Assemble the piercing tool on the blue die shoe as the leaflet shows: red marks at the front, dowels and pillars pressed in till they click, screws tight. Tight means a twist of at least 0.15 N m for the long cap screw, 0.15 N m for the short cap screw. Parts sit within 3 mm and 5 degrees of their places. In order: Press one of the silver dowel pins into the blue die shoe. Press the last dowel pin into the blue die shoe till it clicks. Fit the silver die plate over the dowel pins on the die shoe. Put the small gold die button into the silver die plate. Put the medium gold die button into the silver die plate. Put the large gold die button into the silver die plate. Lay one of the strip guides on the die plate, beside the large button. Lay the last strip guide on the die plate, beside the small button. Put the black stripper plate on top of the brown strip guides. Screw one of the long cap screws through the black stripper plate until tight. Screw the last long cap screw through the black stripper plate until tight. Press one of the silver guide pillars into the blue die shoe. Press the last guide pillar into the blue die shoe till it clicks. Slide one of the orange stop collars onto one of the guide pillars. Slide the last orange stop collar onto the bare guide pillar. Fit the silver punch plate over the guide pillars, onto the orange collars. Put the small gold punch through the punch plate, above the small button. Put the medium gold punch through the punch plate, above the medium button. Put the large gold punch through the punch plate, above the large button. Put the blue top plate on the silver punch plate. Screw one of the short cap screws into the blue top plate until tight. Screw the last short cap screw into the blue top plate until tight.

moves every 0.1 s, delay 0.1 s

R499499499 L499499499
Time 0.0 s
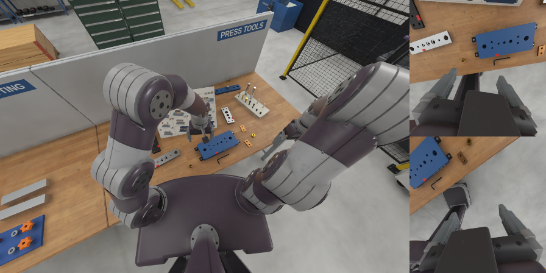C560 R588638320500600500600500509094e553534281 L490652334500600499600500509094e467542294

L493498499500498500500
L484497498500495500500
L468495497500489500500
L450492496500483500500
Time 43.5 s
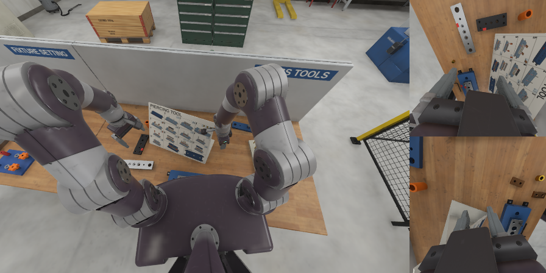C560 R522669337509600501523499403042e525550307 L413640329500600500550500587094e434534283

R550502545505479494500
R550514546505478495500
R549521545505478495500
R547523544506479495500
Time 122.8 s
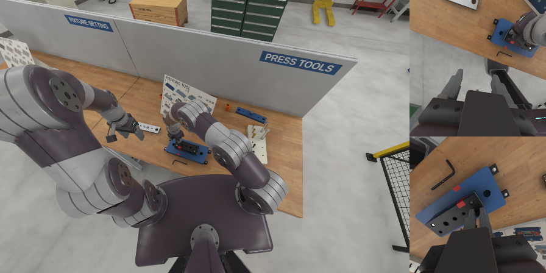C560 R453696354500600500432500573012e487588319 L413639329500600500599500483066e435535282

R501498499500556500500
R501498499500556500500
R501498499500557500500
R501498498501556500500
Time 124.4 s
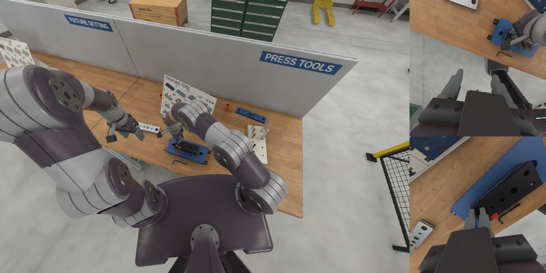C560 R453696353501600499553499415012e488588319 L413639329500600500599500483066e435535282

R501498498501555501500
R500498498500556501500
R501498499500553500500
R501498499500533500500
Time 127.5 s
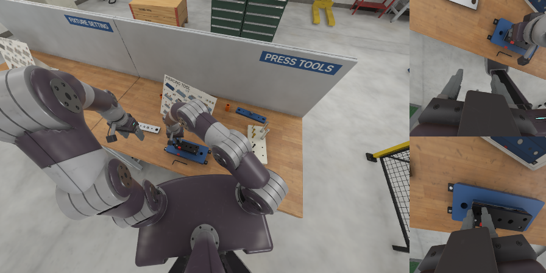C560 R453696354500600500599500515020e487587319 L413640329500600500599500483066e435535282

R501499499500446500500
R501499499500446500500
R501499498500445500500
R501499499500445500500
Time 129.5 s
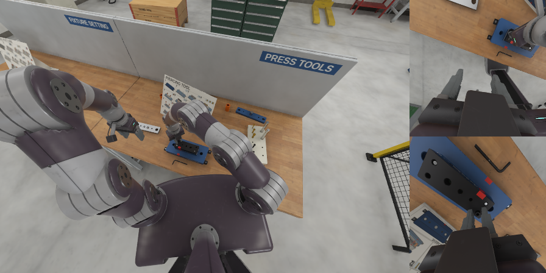C560 R453696353501600500415501448020e487588319 L413640329500600500599500483066e435535282

R501499499
hold
R501499499500504501500
R501499499501524501500
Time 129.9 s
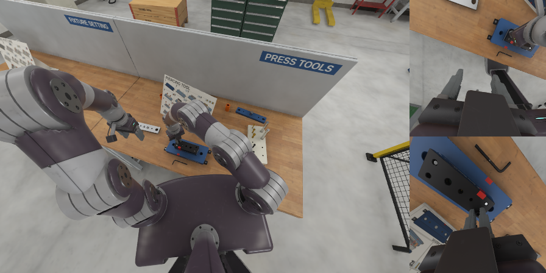C560 R453696353501600500415501448012e487588319 L413640329500600500599500483066e435535282

R501499499501544500500
R501499499500554500500
R501499499500556500500
R501499499500556500500
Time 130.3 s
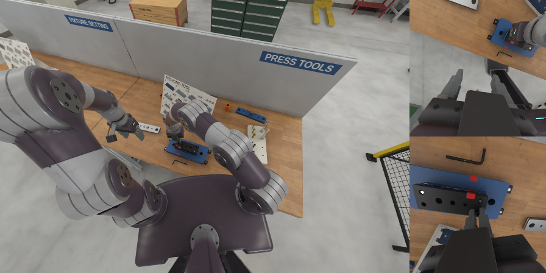C560 R453696353500600500400500509011e488588319 L413640329500600500599500483066e435535282

R502499499500556500500
R502499499500556500500
R502499499500556500500
R502499499500556500500
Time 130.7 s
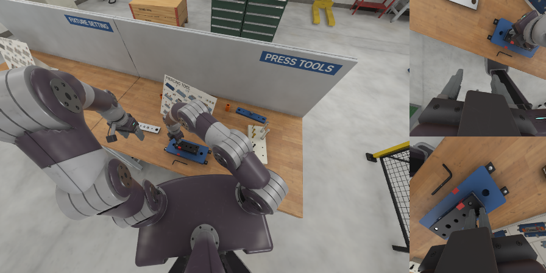C560 R453696353500600500440500580011e488588319 L414640329500600500599500483066e435535282

R502499499500556500500
R502499498500556500500
R502498498500556500500
R502498498500556500500
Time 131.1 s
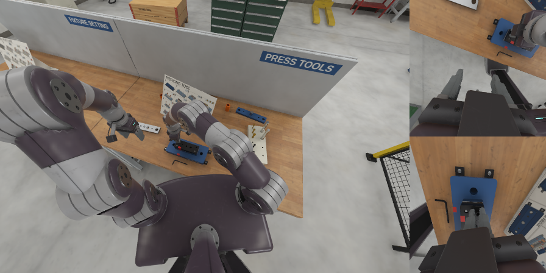C560 R453696353500600500519500598011e488588319 L414640329500600500599500483066e435535282

R502498498500556500500
R502498498500556500500
R502498498500556500500
R502498498500556500500
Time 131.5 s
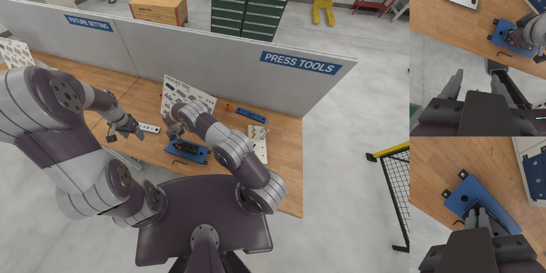C560 R453696353500600500585500552011e488588319 L414640329500600500599500483066e435535282

R502498498500556500500
R502498497500556500500e498497502 Le499502501
R501498497500556500500
R501498497500556500500
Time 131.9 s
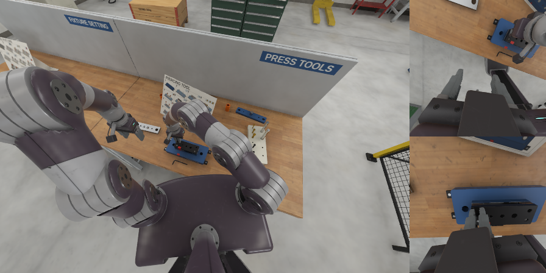C560 R453696353500600500596500472011e488588319 L414640329500600500599500483066e435535281

R501498498500556500500
R501498498500556500500
R501498498500557500500
R501498498501556500500
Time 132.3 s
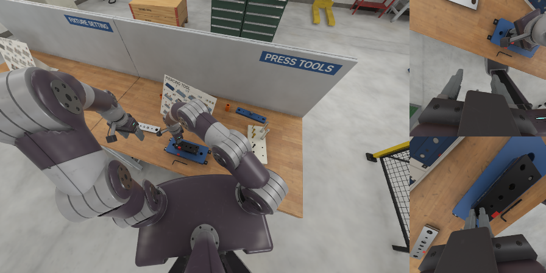C560 R453696354500600500544499410011e487588319 L413640329500600500599500483066e435535282

R501498498501556500500
R501498498500556500500
R501498498500552500500
R501498498500533500500
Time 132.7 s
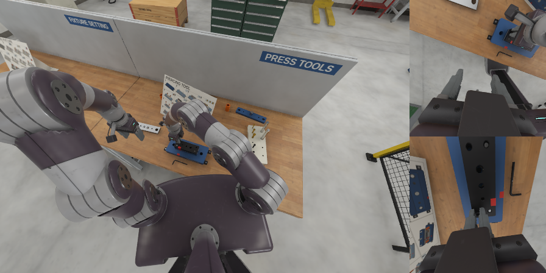C560 R453696353501600500464500407011e487588319 L414640329500600500599500483066e435535282

hold
R501498499500502500500
hold
hold
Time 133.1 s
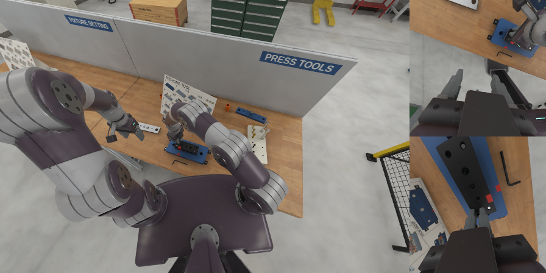C560 R453696353501600500446500416011e487588319 L413640329500600500599500483066e435535282

R501498499500500500510
R501498499500500500509
hold
hold
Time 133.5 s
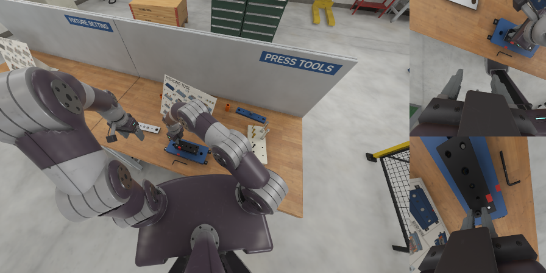C560 R453696354501600500446500416020e487588320 L413640329500600500599500483066e435535282

R501499499500498500500
R501500499500492500500
R501500499500483501500
R501500499500467501500
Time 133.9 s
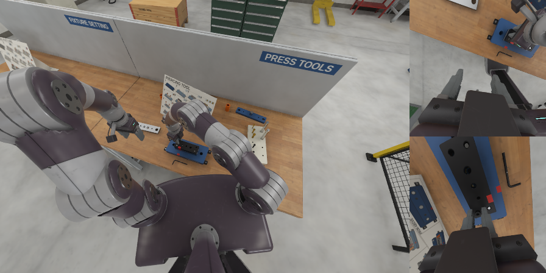C560 R453696353501600499453500412020e487588319 L413640329500600500599500483066e435535282

R501499499500453500500
R501499499500447500500
R501499499500446500500
R501499499500445500500
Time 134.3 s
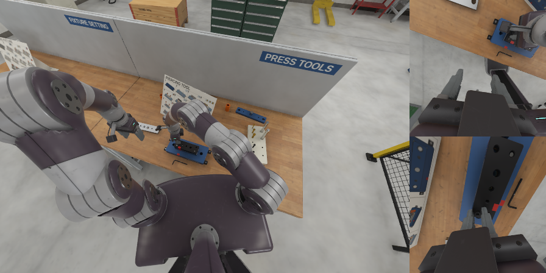C560 R453696354501600500529500404020e487588319 L413640329500600500599500483066e435535282

R501499499500445500500
R501499499500446500500
R501499499500446500500
R501499499500445500500
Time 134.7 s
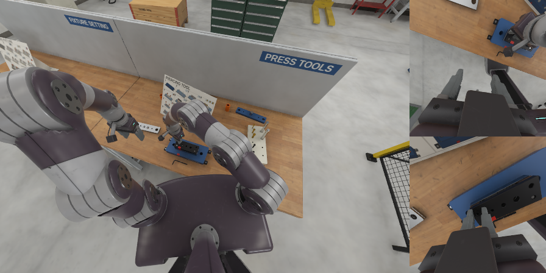C560 R453696353500600500585500447020e487588319 L413640329500600500599500483066e435535282

R501499499500445500500
R501499499499446500500
R501499499499446500500
R501499499500446500500
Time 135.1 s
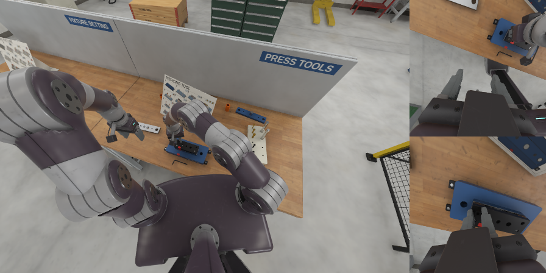C560 R453696353500600499594500534020e487588319 L413640329500600500599500483066e435535282

R501499499500445500500
R501499499500445500500
R502499499500445500500
R501499500500445500500
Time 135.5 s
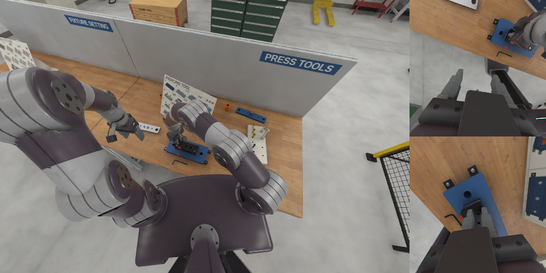C560 R453696353500600499548500588020e487588319 L413640329500600500599500483066e435535282

R501499500500446500500
R501499499500446500500
R501499499500445500500
R501499499500445500500
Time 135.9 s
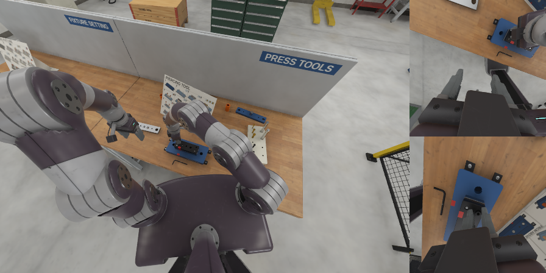C560 R453696353500600499470501595020e487588319 L413640329500600500599500483066e435535282

R501499499500445500500
R501499499500445500500
R501499499500446500500
R501499499500445501500
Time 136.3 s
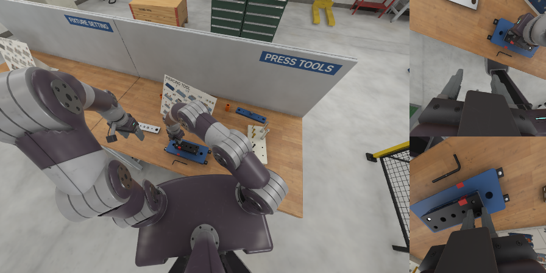C560 R453696353501600499410501544020e487588319 L413640329500600500599500483066e435535282

R501498499500445501500
R501498499500446500500
R501499499500449500500
R501500499500468500500
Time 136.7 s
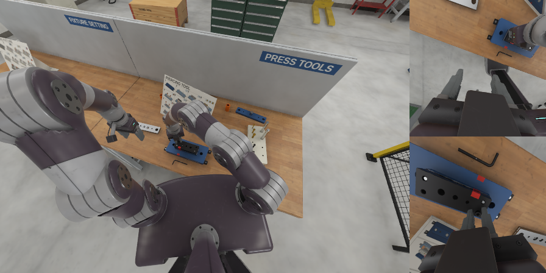C560 R453696353501600499410501457020e487588319 L413640329500600500599500483066e435535282

R501499500500489500500
hold
R501499499500500501481
hold
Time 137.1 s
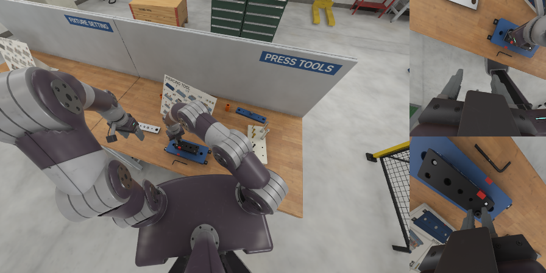C560 R453696353501600499415500448020e487588319 L413640329500600500599500483066e435535282

R501499499
hold
R501499499500504500500
R501499499501523500500
